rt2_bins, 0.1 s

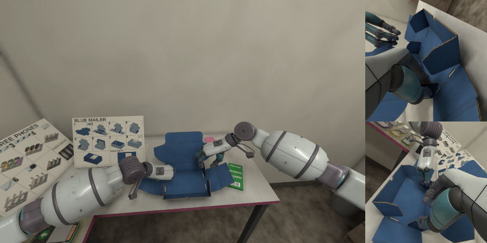R 673 -131 127, 8 15 -99, 3 99 15, 34, tips 22 31 154, 29 86 155, 6 84 154. L 683 85 44, 61 3 -79, -6 100 -1, 0, tips 21 -49 153, 30 -66 154, 7 -66 153. Base. Head -1 31. Camera 190 -1 674, 86 -1 -52, -1 -100 0

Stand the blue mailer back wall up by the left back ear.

0 129 112 128 138 130 120 204 128 128 128 128 128 128 128 128 128 128 128 128 128 128 128 255 128 128 128 128 128 128 128 128 128 128 128 128 128 128
